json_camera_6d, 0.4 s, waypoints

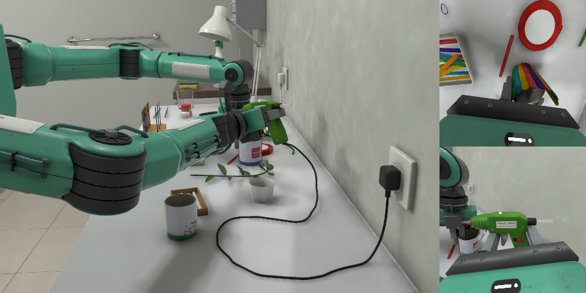R 126 -76 1068, 69 -22 69, 66 -18 -73, 55. L 59 -6 1264, 4 95 30, 97 4 -26, 7. Base. Camera 438, -4 -95 -30
{"right": {"position": [0.126, -0.076, 1.068], "rotation": [-0.280, -0.960, -0.019, 0.665, -0.180, -0.725], "gripper": 0.055}, "left": {"position": [0.059, -0.006, 1.264], "rotation": [0.258, -0.304, 0.917, 0.965, 0.042, -0.258], "gripper": 0.007}, "base": [0.000, 0.000, 0.000]}

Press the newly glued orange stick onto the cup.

{"right": {"position": [0.126, -0.076, 1.068], "rotation": [-0.282, -0.959, -0.021, 0.665, -0.179, -0.725], "gripper": 0.055}, "left": {"position": [0.059, -0.007, 1.267], "rotation": [0.388, -0.301, 0.871, 0.921, 0.083, -0.381], "gripper": 0.008}, "base": [0.000, 0.000, 0.000]}
